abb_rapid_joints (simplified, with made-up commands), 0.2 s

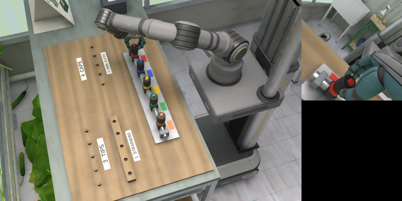R joints 163 -52 116 80 20 103 134, 391 -187 104, -1 -1 -100, -100 3 1, 22, tips 11 20 105, 20 55 105, 4 55 104. Torso joints 511. Base. Camera 626 766 1135, -17 -54 -82, -95 30 0
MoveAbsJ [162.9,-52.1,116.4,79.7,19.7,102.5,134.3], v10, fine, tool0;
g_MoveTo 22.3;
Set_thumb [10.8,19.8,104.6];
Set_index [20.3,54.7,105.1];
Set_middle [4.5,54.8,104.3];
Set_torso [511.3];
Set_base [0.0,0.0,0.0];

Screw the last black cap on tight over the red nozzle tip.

MoveAbsJ [162.2,-51.4,116.4,80.2,19.3,101.7,133.3], v20, fine, tool0;
g_MoveTo 8.7;
Set_thumb [11.3,21.3,104.6];
Set_base [0.1,0.0,0.0];
